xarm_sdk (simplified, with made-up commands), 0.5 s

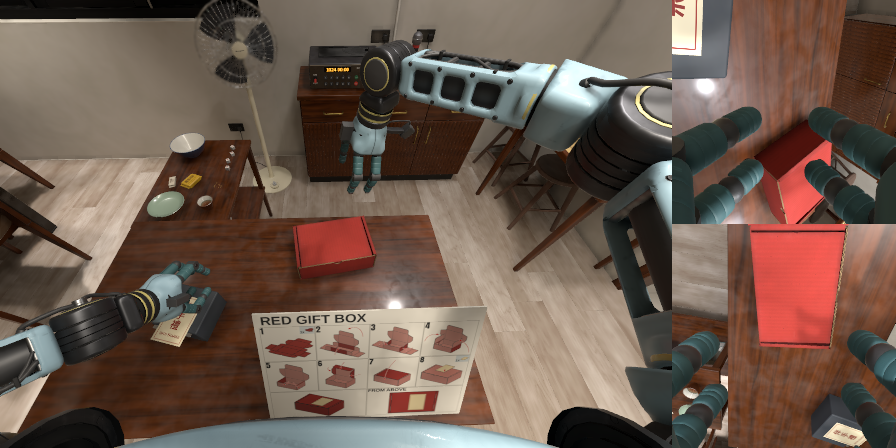R 565 -40 335, 5 17 -98, -98 -19 -9, 74, tips 18 -45 131, 19 45 131, -19 45 131, -19 -45 131. L 370 308 188, 66 -14 -74, 75 2 66, 26, tips 19 22 130, 19 -21 130, -19 -21 131, -19 21 130. Base. Head 0 53. Camera 127 3 723, 60 0 -80, 0 -100 0
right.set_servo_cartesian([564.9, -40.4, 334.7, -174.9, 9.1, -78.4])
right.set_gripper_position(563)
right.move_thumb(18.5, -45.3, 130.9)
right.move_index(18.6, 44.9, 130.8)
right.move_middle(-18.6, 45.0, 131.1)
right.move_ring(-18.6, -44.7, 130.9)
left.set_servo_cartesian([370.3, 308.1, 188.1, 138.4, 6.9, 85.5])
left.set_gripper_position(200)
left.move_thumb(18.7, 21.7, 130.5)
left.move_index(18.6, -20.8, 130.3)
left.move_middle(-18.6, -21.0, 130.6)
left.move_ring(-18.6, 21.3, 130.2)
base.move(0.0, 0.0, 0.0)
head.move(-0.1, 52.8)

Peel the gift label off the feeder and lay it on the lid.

right.set_servo_cartesian([565.8, -41.3, 334.6, -174.9, 9.0, -78.4])
right.set_gripper_position(564)
right.move_thumb(18.6, -45.0, 130.7)
right.move_index(18.6, 44.6, 131.0)
right.move_middle(-18.6, 45.1, 131.1)
right.move_ring(-18.6, -45.1, 130.9)
left.set_servo_cartesian([285.7, 368.0, 135.8, 125.1, 0.2, 83.6])
left.set_gripper_position(242)
left.move_thumb(18.7, 23.7, 131.5)
left.move_index(18.6, -24.4, 131.4)
left.move_middle(-18.6, -23.7, 131.3)
left.move_ring(-18.6, 23.7, 131.5)
